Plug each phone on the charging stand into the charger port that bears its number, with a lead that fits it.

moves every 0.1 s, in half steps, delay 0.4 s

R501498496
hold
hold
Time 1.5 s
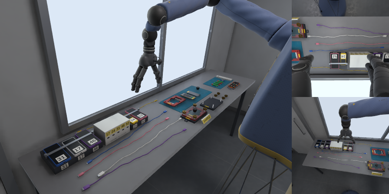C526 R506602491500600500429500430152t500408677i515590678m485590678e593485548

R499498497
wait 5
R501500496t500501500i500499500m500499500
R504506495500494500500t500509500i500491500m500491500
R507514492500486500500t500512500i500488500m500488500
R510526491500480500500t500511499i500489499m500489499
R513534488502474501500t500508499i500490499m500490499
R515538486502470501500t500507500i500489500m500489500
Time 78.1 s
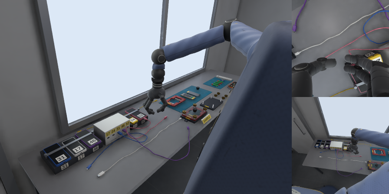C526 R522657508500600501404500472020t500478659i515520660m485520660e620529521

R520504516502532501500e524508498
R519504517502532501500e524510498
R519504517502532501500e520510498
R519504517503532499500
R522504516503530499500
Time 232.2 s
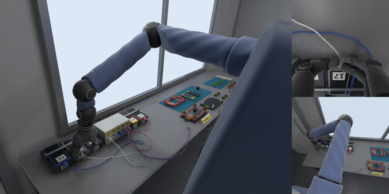C526 R432670421483598508435495424001t500486658i515507659m485513662e511535484

hold
hold
hold
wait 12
Rt500506497
Rt500505497i500499499m500494496
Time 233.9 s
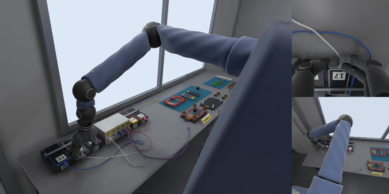C526 R432670421483598508435495424001t500486658i515507658m485513662e511535484

Rt500500499i500504501m500499498
Rt500496500i500509501m500504498
Rt500494501i500510502m500505499
R501498496i500508501
Rt500497500
Rt500499500
hold
R502496494499500497500
R507496492497502497500e497498497
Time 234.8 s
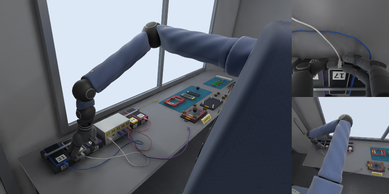C526 R432670421483598508435495424013t500481659i515517660m485517660e511535484

R508496490499502497500
R507494487499500497500
R506494489499500497500
hold
hold
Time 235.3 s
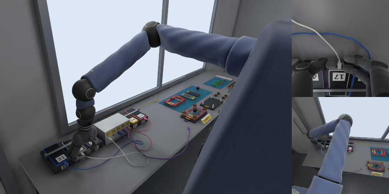C526 R433669420485599507434496425015t500480659i515518660m485518660e510534483

R499500497
R496502494
R490504492
R488502498502502501500
R489498502
R490494505
